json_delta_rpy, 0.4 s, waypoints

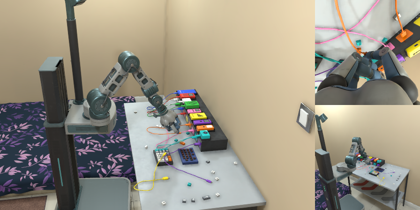R 553 -48 69, 53 4 -85, 84 6 53, 0, tips 0 21 128, 8 0 152, 0 -19 95, -7 0 152. Base. Camera 322 -1707 1115, 6 89 -46, 100 -6 2

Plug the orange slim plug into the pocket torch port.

{"arm": {"position": {"x": -3.4, "y": -27.7, "z": -9.0}, "rotation": {"roll": 0.1, "pitch": 0.0, "yaw": -4.7}, "thumb": {"thumb_x": 0.0, "thumb_y": 5.9, "thumb_z": -6.4}, "index": {"index_x": -16.9, "index_y": 0.0, "index_z": -11.8}, "middle": {"middle_x": 0.0, "middle_y": -4.7, "middle_z": 2.7}, "ring": {"ring_x": 16.9, "ring_y": 0.0, "ring_z": -11.8}}}
